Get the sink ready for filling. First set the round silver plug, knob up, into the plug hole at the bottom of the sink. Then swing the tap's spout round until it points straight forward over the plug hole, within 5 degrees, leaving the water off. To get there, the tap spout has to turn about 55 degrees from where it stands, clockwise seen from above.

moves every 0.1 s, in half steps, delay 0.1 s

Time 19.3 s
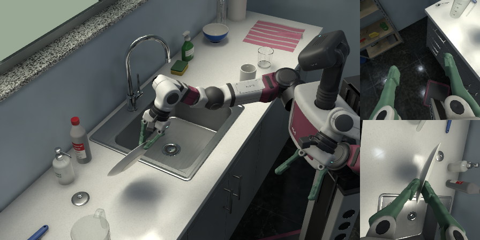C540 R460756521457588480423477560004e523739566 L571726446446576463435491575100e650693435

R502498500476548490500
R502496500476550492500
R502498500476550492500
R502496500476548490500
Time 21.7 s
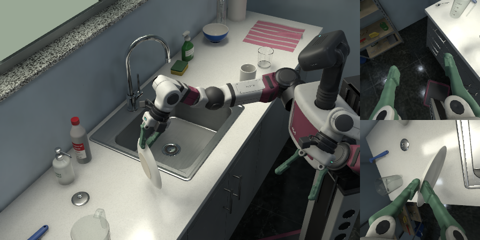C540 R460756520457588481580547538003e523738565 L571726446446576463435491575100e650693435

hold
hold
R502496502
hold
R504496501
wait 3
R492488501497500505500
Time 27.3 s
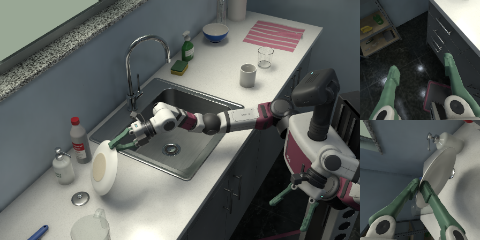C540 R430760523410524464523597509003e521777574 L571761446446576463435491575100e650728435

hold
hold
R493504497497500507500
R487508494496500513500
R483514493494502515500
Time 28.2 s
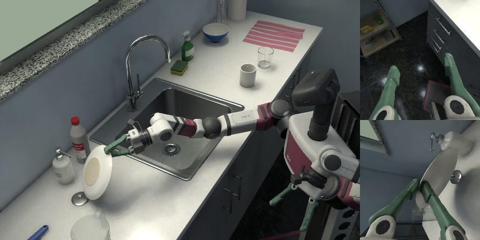C540 R424765520407509463508600503003e522782571 L571761446446576463435491575100e650728435

R484518490494502515500
R491520493496500511500
R496518499497500507500
R498518502
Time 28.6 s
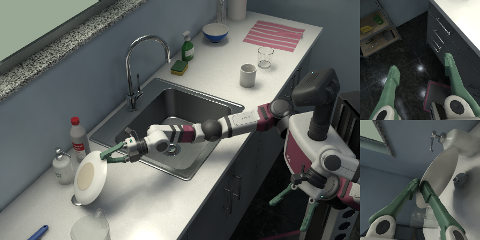C540 R420770519407499464499600500004e523782569 L571761446446576463435491575100e650728435

R502516502
R502516500
R502514500
hold
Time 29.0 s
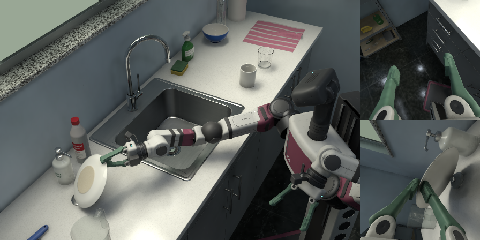C540 R420774519407499464499600499004e523784568 L571761446446576463435491575100e650728435

hold
hold
R508494501500500500500
R515492504502500498500
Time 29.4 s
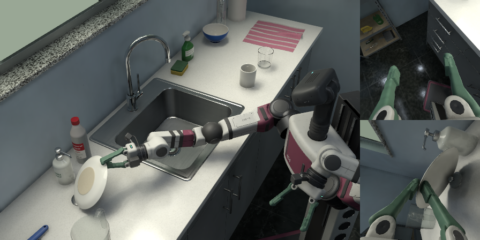C540 R420775519407499464499600499004e523785568 L571761446446576463435491575100e650728435

R518490509501498496500
R518490509501498494500
R520488509503500491500
R524486508505500491500
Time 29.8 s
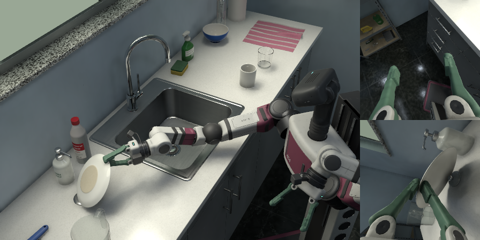C540 R423774520407503463503600501003e524788571 L571761446446576463435491575100e650728435

R528486512504498489500
R530484513506498485500
R534482513506498485500
R536484512506498485500
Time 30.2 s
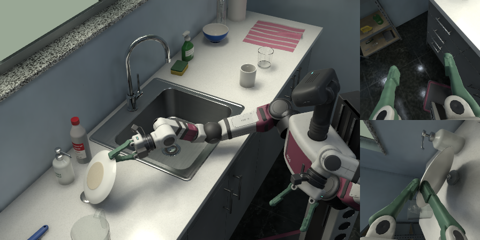C540 R430770523409516463515599506003e523789576 L571761446446576463435491575100e650728435

R532486513506500487500
R528488510504500489500
R517492505
R506494501500500498500
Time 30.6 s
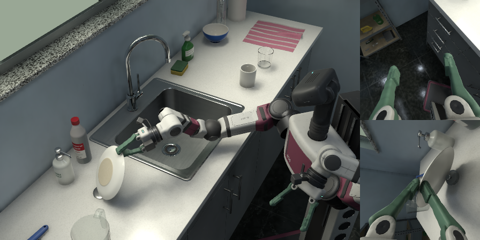C540 R436768525411526463524596510003e523788578 L571761446446576463435491575100e650728435

hold
hold
R513494504501500496500
R526492508505500491500
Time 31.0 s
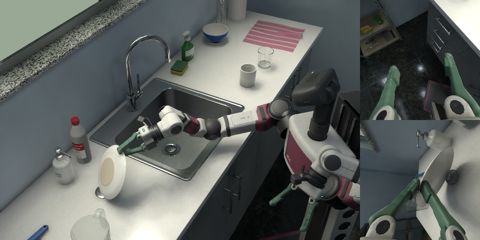C540 R436768525411527464525596510003e523788577 L571761446446576463435491575100e650728435

R536488512506500487500
R543488515507500483500
R547488517507500481500
R549488516507500481500
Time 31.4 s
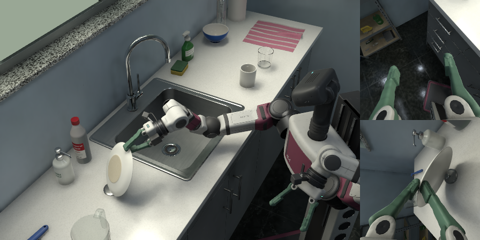C540 R443766528414538465535592515003e522786579 L571761446446576463435491575100e650728435

R551488516507502483500
R552490518505502483500
R552492518505502483500
R549492516506502485500
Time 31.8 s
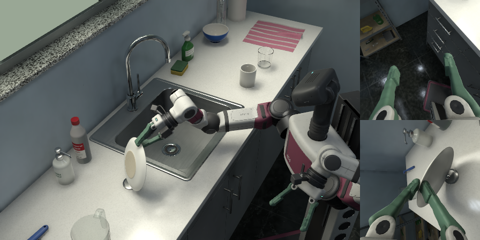C540 R456764532421553469549585519003e521781581 L571761446446576463435491575100e650728435

R543494515504500487500
R532496511503500491500
R511494502501500496500
R487492494502500498500
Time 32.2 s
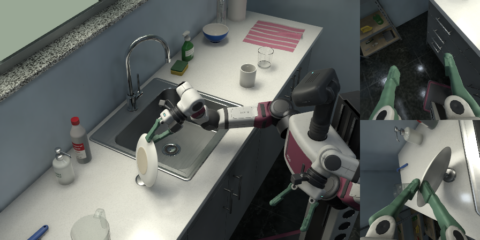C540 R464764535426560471556580522003e521778582 L571761446446576463435491575100e650728435

R476492490 L502500500
R478492489
R487492494
hold
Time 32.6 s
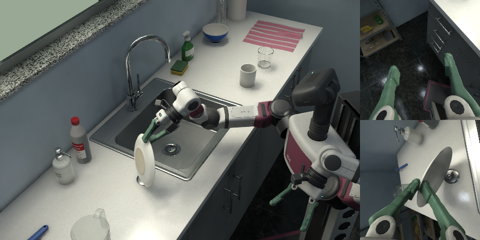C540 R459763533427562471557579523003e521775580 L571761446446576463435491575100e650728435

hold
hold
hold
hold
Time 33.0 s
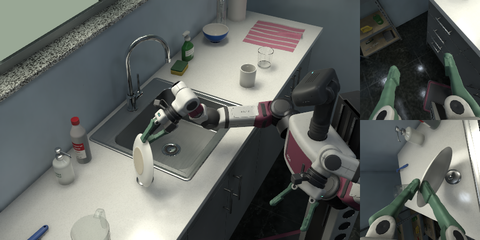C540 R459762533426561471557579522003e521775580 L571761446446576463435491575100e650728435

R502494502 L502496500
R502486502e500488500 L502488500e500488500
R502474500e500476500 L502476502e500474498
R502462500e500464500 L502466502e500464498
R504454501e500456500 L502456500e500458502
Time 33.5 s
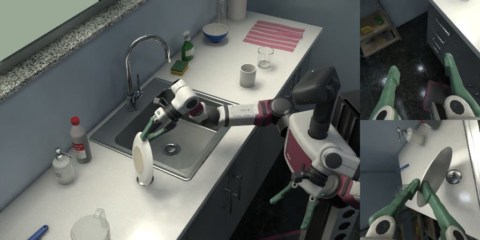C540 R459758533426561471557579522003e521770580 L571757446446576463435491575100e650723435

R504444501e500448498 L502446500e503454508
R502446500e500450498 L502450502e503454508
R502454500e500458498 L502458502e500458502
R502460500e500462500 L500460500e500460500
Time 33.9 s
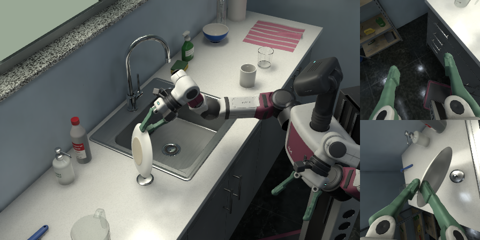C540 R459747533426561471557579522003e521759579 L571746446446576463435491575100e651713436

R500460500e500460500 L500460498e500460500
R500462500e500462500 L502462500e500462498
R502460502e500462500 L502462500e500462498
R504458501e500462500 L502460500e500462500
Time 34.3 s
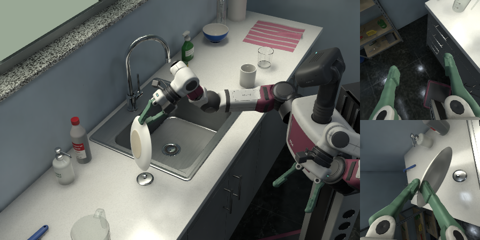C540 R459740533426561471557579522003e521753580 L571739446446576463435491575100e651706436

R502458502e500462500 L502462502e500462500
R502460500e500462500 L502464502e500462498
R502458500e500460500 L502460500e500460500
R502458500e500460500 L502458500e500460500
